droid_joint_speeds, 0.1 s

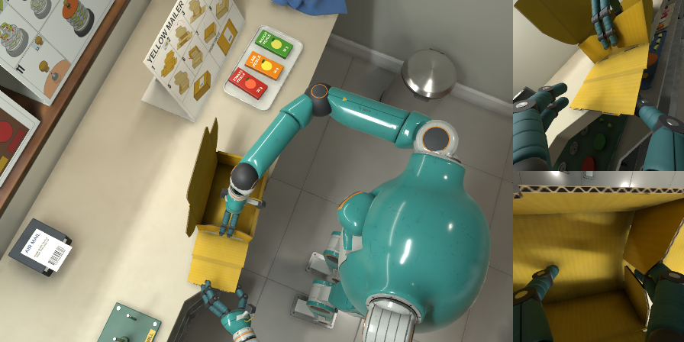R joints 84 27 -73 86 77 -74 -25, 465 56 851, 5 21 -98, -18 96 20, 112, tips 0 -67 144, 12 61 148, -12 62 148. L joints -9 42 0 113 104 -33 -19, 407 257 842, 71 -66 -26, -65 -45 -61, 89, tips 0 53 145, 12 -52 146, -12 -52 147. Torso joints 473. Base. Camera 362 452 2390, 5 -34 -94, -92 -38 9

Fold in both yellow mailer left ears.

[0.00, 0.00, 0.00, -0.01, 0.00, 0.00, -0.01, 0.23, 0.000, 0.000, 0.000, 0.000, 0.000, 0.000, 0.000, 0.000, 0.000, 0.12, 0.26, 0.06, 0.10, 0.05, -0.13, 0.31, 0.26, 0.000, 0.000, 0.000, 0.000, 0.000, 0.000, 0.000, 0.000, 0.000, 0.000, 0.000, 0.000, 0.00]
